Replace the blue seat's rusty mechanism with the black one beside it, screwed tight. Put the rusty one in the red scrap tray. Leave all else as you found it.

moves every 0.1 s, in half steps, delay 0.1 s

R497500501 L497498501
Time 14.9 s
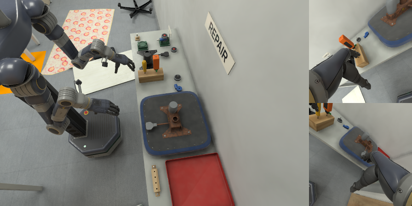C561 R429702345500600500598500517096t515488623i521606624m504606625r487607622l472604602e360713330 L444713425500600500402500482096t515512623i521394624m504394625r487393622l472396602e364712447

B502497499
B506490497
L501500498 B512480494
B518470491
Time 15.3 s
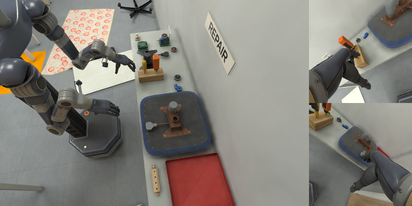C561 R431701341500600500599500516096t515488623i521606624m504606625r487607622l472604602e363713325 L447713421500600500401500483096t515512623i521394624m504394625r487393622l472396602e369712443

B523462489
B527455487
B530450485
R498498499 B531447483
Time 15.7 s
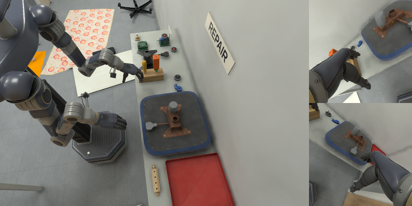C561 R444702319500600500599500512096t515488623i521606624m504606625r487607622l472604602e375713307 L464713399500600500401500487096t515512623i521394624m504394625r487393622l472396602e385712424

B532445483
B532445484
B531448484
B529452485
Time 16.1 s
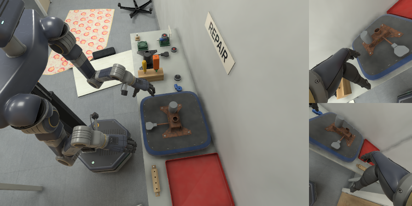C561 R459702291500600500600500507096t515488623i521606624m504606625r487607622l472604602e389713283 L482713370500600500400500493096t515512623i521394624m504394625r487393622l472396602e405712400

B525458487
B521465490
B516474492
B510484495
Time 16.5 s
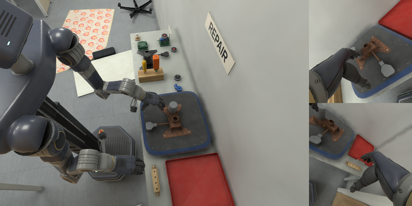C561 R467702273500600500600500504096t515488623i521606624m504606625r487607622l472604602e397713267 L493713351500600500400500496096t515512623i521394624m504394625r487393622l472396602e417712384

B504493498
hold
hold
hold
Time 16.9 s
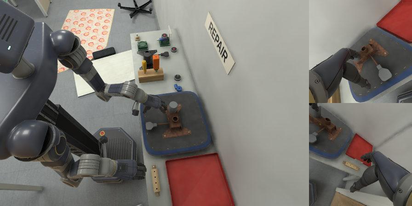C561 R468701272500600500600500504096t515488623i521606624m504606625r487607622l472604602e398713266 L494713350500600500400500496096t515512623i521394624m504394625r487393622l472396602e418712382

hold
hold
hold
hold
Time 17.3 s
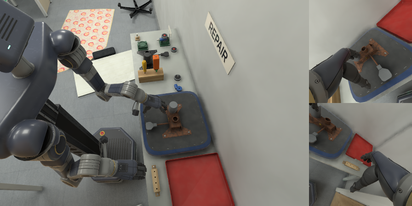C561 R468702271500600500600500504096t515488623i521606624m504606625r487607622l472604602e398713265 L494713349500600500400500496096t515512623i521394624m504394625r487393622l472396602e418712382

hold
hold
Le511498518
Le519496531
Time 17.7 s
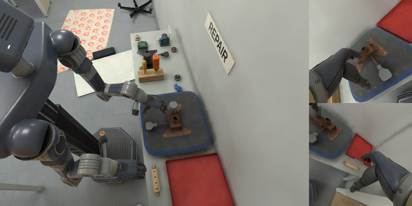C561 R468702272500600500600500504096t515488623i521606624m504606625r487607622l472604602e398713265 L494713349500600500400500496096t515512623i521394624m504394625r487393622l472396602e419712383

Le521494534
Le521492534
Le524490537
Le526488538
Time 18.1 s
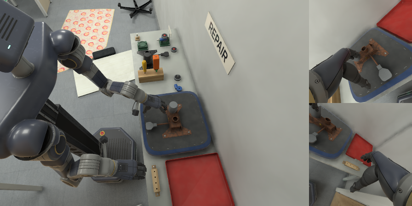C561 R468702272500600500600500504096t515488623i521606624m504606625r487607622l472604602e398713266 L494713349500600500400500496096t515512623i521394624m504394625r487393622l472396602e424710391

Le527486540
L498498499e528482543
Le532478546
Le535474547
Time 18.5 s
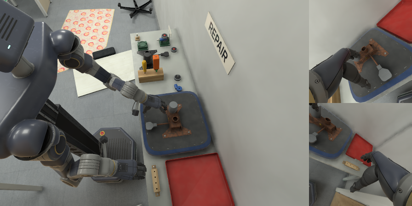C561 R468702272500600500600500504096t515488623i521606624m504606625r487607622l472604602e398713266 L494713349500600500400500496096t515512623i521394624m504394625r487393622l472396602e430706401

Le537468549
Le539462550
Le541456551
Le543450549
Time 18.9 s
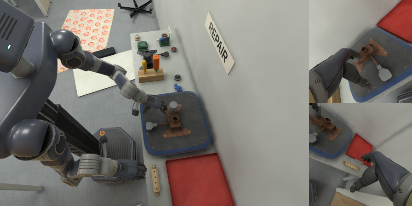C561 R468702272500600500600500504096t515488623i521606624m504606625r487607622l472604602e398713266 L494713349500600500400500496096t515512623i521394624m504394625r487393622l472396602e439698412

Le544442547
Le545436544
Le544432539
Le542426534
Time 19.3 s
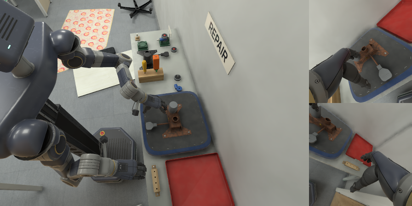C561 R468702272500600500600500504096t515488623i521606624m504606625r487607622l472604602e398713265 L494713349500600500400500496096t515512623i521394624m504394625r487393622l472396602e448684421

Le539420529
Le539416523
Le536418513
Le523442507
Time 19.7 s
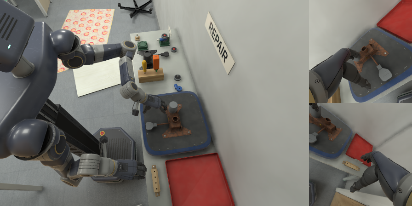C561 R468702272500600500600500504096t515488623i521606624m504606625r487607622l472604602e398713266 L494713349500600500400500496096t515512623i521394624m504394625r487393622l472396602e457666426

hold
hold
L497500501
hold
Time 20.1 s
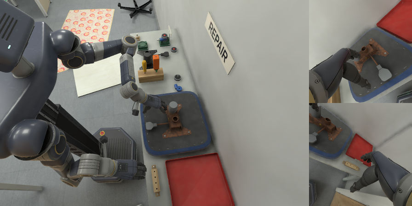C561 R468702272500600500600500504096t515488623i521606624m504606625r487607622l472604602e398713266 L494713349500600500400500496096t515512623i521394624m504394625r487393622l472396602e458663427

R501500503t500504501i500496501m500496500r500496500l500497502 L497496501t500496501i500504501m500504500r500504500l500503502
R513504511m500495500r500495500 L499480504t500489501i500512501m500512500r500512500l500509505
R529510522i500495501m500495500r500495500l500497502 L499462508i500512501m500512500r500512500
R551514537t500504500i500496500m500495500r500496500l500497502 L500444525500498500500t500487500i500512500m500512500r500512500l501509504e496472520
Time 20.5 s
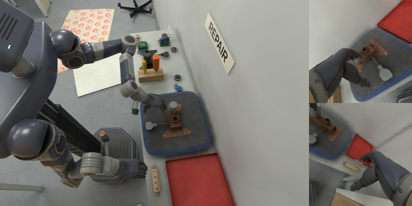C561 R472703274500600500600500504095t515492624i521601625m504602625r488602622l472601604e400712263 L494709350500600500400500496084t515503624i521405626m504404625r488403622l472403606e458662427

R570516550t500509502i500495501m500499500r500497500 L500430546500496500500t500496501i500501500m500501500r500506500e486462538
R581512555t500503500i500499500m500498500 L501428563t500482501i500508501m500505500r500506500l501505502e471460552
R585506556 L502434578500498500500t500498500i500499500m500501500l500503501
R586498559 L503440585500496500500t501483499i500509500m500505500
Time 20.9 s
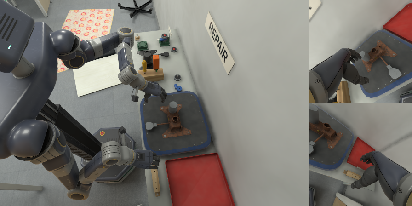C561 R489706285499600500600501504087t515497625i521598626m504599625r488599622l472599605e416707251 L495694363500600500400500494064t515489625i521412626m504409625r488411622l473409609e451654438

R587490557 L501444589500496500500t500505499i500499499
R586474552e608448490 L501446590500496500500t500495500i500503500m500503500e434476555
R584460547e607440500 L503450591t499508500i500498500e432476550
R582448541e599438511 L503450589500498500500
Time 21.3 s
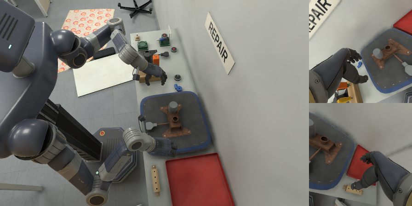C561 R509701298499600500600501504088t515496624i521599626m504599625r488599622l472599605e441695249 L496682383500600500400500491061t515488625i521413626m504412625r488412622l473412610e436649451

R580440532e589436518 L501450589500496500500
R577434520e578434518 L501450590
R577434510e566434517 L503450591502496501500
R575436496 L503448589
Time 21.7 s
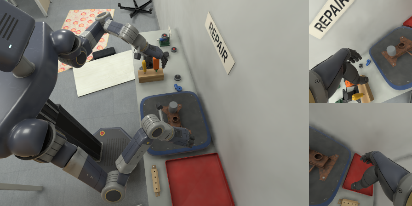C561 R527687303499600500600501504088t515496624i521599626m504599625r488599622l472599605e459680253 L497671404500600500401500488066t515493625i521413626m504412625r488412622l473412610e422646458

R567440486 L501450589500496500500
R552450481501498498500 L501450589500496500500
R539456475501496498500 L503450589500496500500e470482507
R537446461501492498500 L503452589500496500500e475482507
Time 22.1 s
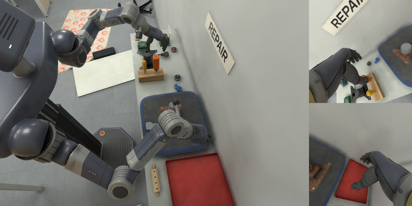C561 R540676299499600500600501505088t515496624i521599626m504599625r488599622l472599605e466669254 L498660424500600500401500486066t515494625i521413626m504412625r488412622l473412610e413644460

R537434449501490498500 L501454589500496500500e477484505
R534426439501488498500 L501464582500496500500
R529422434501486498500 L500478571503496499500
R524424430500488500500 L499498548
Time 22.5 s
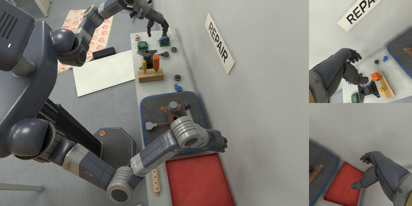C561 R548660287500600500599500515088t515496624i521599626m504599625r488599622l472599605e469657251 L498653443500600500401500483066t515494625i521413626m504412625r488412622l473412610e409641461

R521422427500490500500 L500508525500498500500
R517424426501492498500 L499508508500498500500
R515424427499492497500
R512426430498494499500
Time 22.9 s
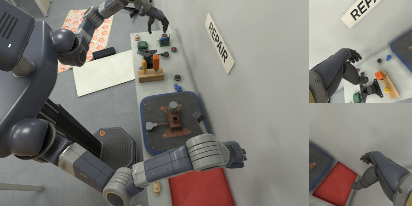C561 R553643271500600500598500522088t515496624i521599626m504599625r488599622l472599605e470642249 L499654447500600500402500482066t515494625i521413626m504412625r488412622l473412610e408643461

R508432435500496500500 L496498499
R503450451501496498500
R502468467
R501484484
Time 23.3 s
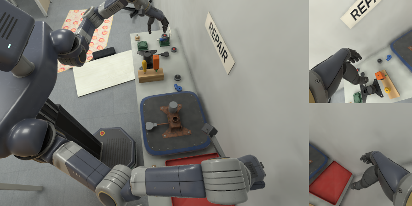C561 R554632260500600500597500525088t515496624i521599626m504599625r488599622l472599605e470629249 L499654447500600500402500482066t515494625i521413626m504412625r488412622l473412610e408643461

R497494495
hold
hold
hold
hold
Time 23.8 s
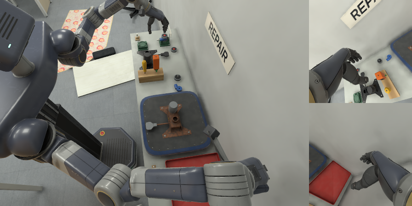C561 R554631260500600500597500525088t515496624i521599626m504599625r488599622l472599605e470628249 L499654447500600500402500482066t515494625i521413626m504412625r488412622l473412610e408643461

R497498497 L497498497
R495498496 L495496496
hold
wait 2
R496502499e499496502 L498502499e501500498
